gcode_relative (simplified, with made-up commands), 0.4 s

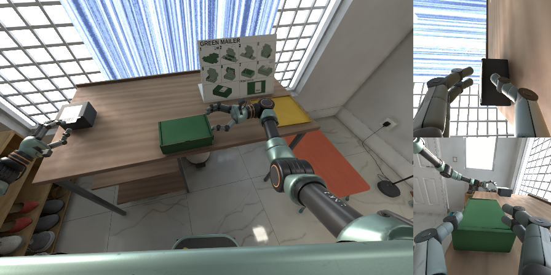R 577 -40 883, -20 98 -3, 97 20 13, 70, tips 0 -44 146, 12 43 147, -12 43 147. L 576 584 855, 92 -40 -4, -4 1 -100, 31, tips 0 24 146, 12 -24 147, -12 -24 147. Base. Head -2 52. Camera 128 -1 1336, 61 -2 -79, -3 -100 0

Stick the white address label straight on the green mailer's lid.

T1 G91 G1 X0.0 Y0.0 Z0.0 A0.0 B0.0 C0.0 S70.3
T2 G91 G1 X18.8 Y4.0 Z0.4 A0.0 B0.0 C0.0 S13.4
T2 M100 (thumb) 0.0 -6.4 0.0
T2 M100 (index) 0.0 6.1 0.0
T2 M100 (middle) 0.0 6.2 0.0
